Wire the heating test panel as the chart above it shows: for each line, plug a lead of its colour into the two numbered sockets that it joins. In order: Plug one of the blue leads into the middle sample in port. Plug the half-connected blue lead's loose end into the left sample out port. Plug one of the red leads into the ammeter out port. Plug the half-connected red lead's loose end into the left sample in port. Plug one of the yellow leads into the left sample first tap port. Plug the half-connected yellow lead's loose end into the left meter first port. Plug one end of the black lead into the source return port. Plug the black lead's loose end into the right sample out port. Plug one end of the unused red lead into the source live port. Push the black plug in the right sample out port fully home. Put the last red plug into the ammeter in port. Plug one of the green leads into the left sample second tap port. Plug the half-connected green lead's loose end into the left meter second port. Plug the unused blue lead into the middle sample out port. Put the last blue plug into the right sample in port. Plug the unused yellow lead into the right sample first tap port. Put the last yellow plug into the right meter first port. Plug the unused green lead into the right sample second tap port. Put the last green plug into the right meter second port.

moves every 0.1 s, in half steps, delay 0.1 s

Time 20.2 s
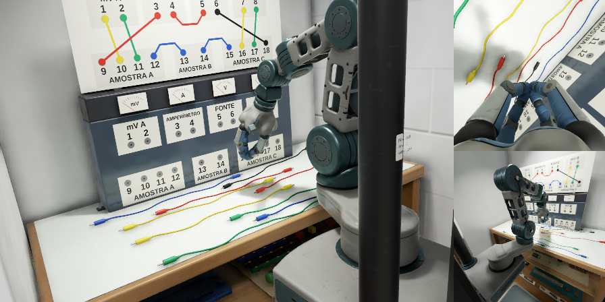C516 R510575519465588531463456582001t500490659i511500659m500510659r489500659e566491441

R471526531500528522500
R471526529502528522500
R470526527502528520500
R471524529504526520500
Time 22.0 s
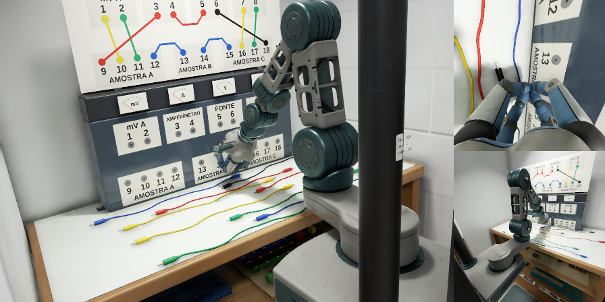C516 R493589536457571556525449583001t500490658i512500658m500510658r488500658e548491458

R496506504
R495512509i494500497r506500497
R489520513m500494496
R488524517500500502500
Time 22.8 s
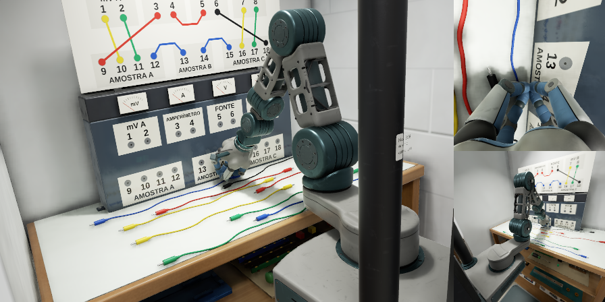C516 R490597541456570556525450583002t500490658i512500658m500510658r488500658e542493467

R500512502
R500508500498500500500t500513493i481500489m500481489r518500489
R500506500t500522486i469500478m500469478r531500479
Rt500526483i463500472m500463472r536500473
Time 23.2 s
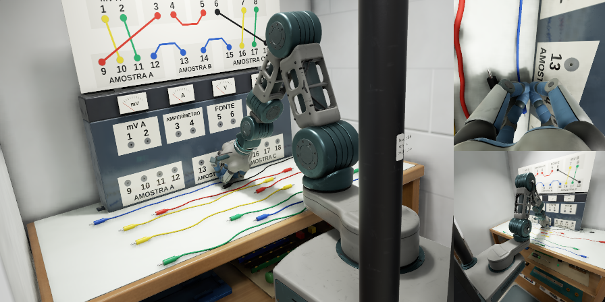C516 R490599541456570556525450583000t500491657i511500657m500509657r490500657e541494470

Rr536500473
Rr536500473
Ri463500472
R499504494t500526484i463500473m500464472
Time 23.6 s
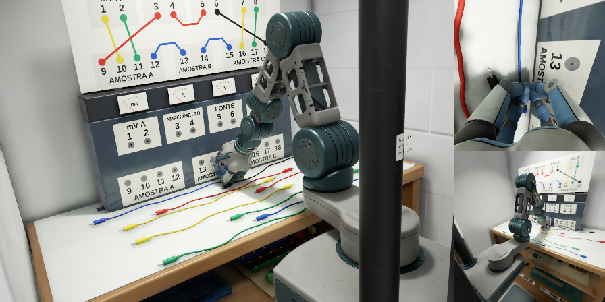C516 R490599541456571556525450583000t500492657i510500657m500508657r491500657e541494470

R501504490r537500473
R504504480t500526483i463500472
R507504471i462500472m500463472
R509504467r538500472
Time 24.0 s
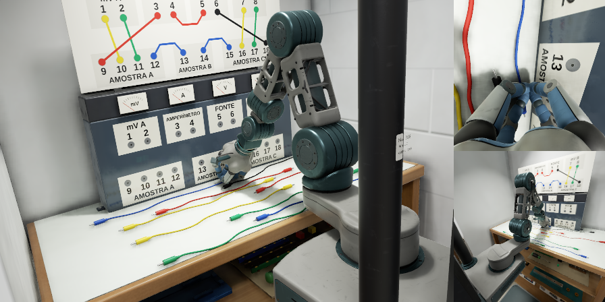C516 R490599539456570556525450583000t500492658i510500658m500509658r491500658e541494469

R511500467t500527482i462500471
R510492473m500463471e520492478
R506484481498500496500r538500471e528492477
R508476495497502490500
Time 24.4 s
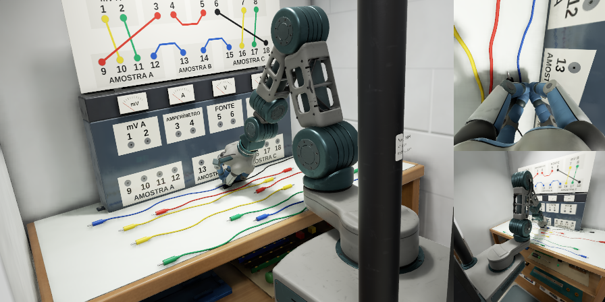C516 R492598533456571555525450583000t500492658i509500658m500509658r491500658e544492464

R506474503495504484500t500526483m500463471r537500471
R507476507492506479500t500520487i471500479m500471479r529500479
R507480511489506471500t500506495i489500492m500490492r511500492
R509484513489506467500t500496499i502500499m500503499r497500499
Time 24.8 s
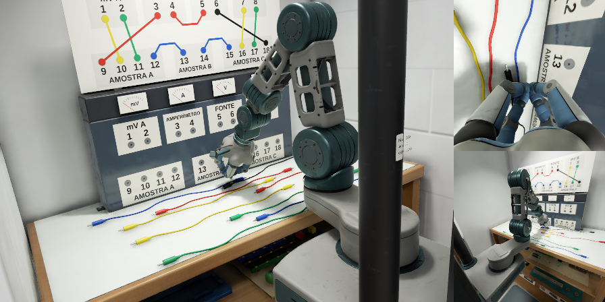C516 R494593534468578553521451585000t500491658i510500658m500509658r490500658e546491459

R509484513491506467500t500495499i504500499m500504499r496500499
R509484513491506467500t500494500i505500500m500505500r495500500
R509486513493504465500t500495501i505500500m500505500r495500500
R507486513492502463500t500496500
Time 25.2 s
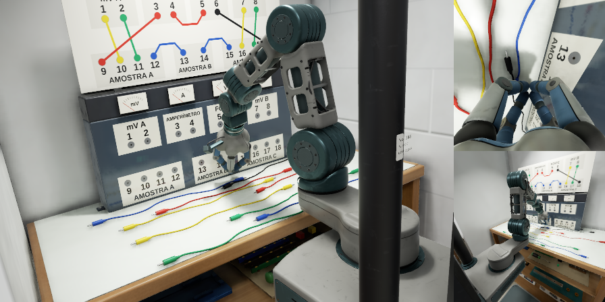C516 R497590537490587548512453587010t500485657i514500658m500514657r486500657e540491459

R505486512494502462500t500497500i503500500m500504500r497500500
R507488511495502466500
R507490509497500468500i502500500m500502500r498500500
R507492507498498476500t500499500
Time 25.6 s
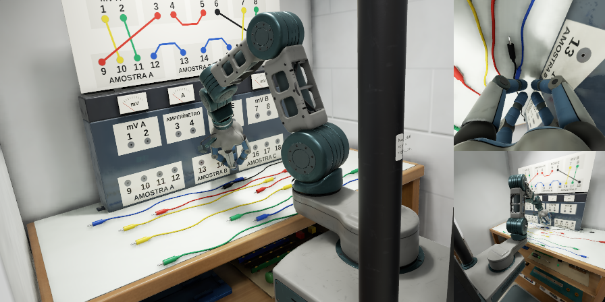C516 R499587539513589544501455589017t500482657i518500658m500518658r482500658e530494462

R502494504499498484500
hold
R500500502
R500500502500500498500
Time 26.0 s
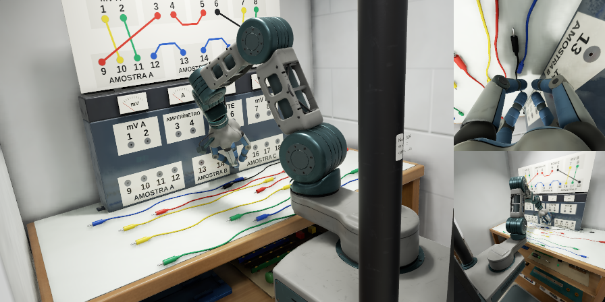C516 R500586540521588543496456590019t500481657i519500658m500519658r481500658e524495464

R500500500
hold
hold
hold
R500504500500504500500
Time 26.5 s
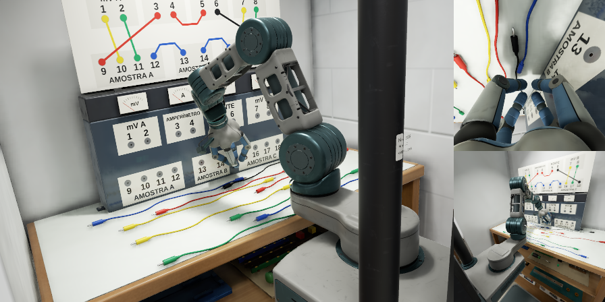C516 R500586540522587543496456590019t500481657i519500658m500519658r481500658e524496464

R502506498500510500500
R503512494500518500500
R503518492502524500500
R503522490502528500500
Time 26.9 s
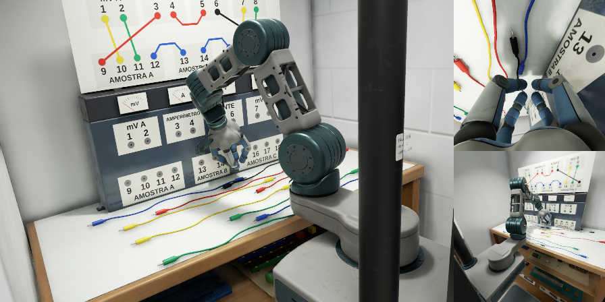C516 R501587539525587542502457590019t500481657i519500658m500519658r481500658e522497465

R505524489500530500500
R505528491500526500500
R504528496500520500500
R500526496
